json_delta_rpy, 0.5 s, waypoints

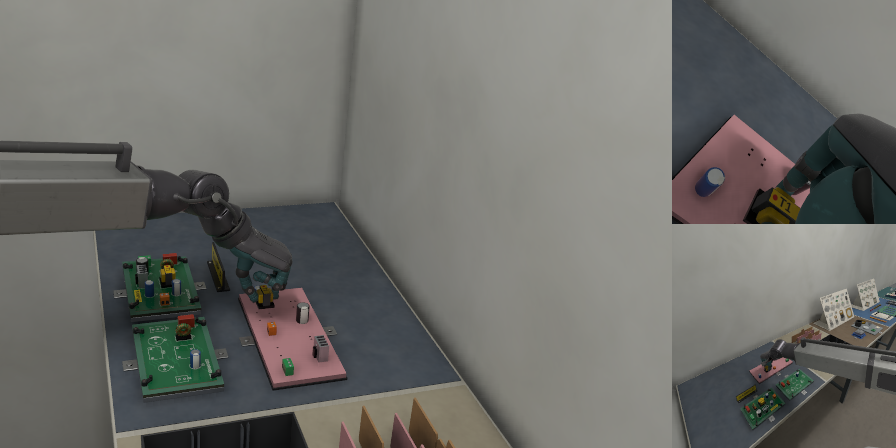R 823 254 57, 0 0 -100, 100 3 0, 3, tips 15 30 122, 16 65 123, 7 32 75, -8 28 68, -16 30 59. Base. Camera 565 -830 758, 29 84 -45, 95 -29 8

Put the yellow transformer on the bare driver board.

{"arm": {"position": {"x": -67.5, "y": -38.9, "z": 32.0}, "grip": 0.00, "thumb": {"thumb_x": 1.2, "thumb_y": 13.7, "thumb_z": -4.2}, "index": {"index_x": 1.9, "index_y": -13.7, "index_z": -3.5}, "middle": {"middle_x": 0.0, "middle_y": 0.4, "middle_z": -4.3}, "ring": {"ring_x": 0.0, "ring_y": -0.3, "ring_z": -3.0}, "little": {"little_x": -0.1, "little_y": 0.1, "little_z": -0.9}}, "base": {"forward": -0.1, "left": -0.1, "turn_left": 0.0}}
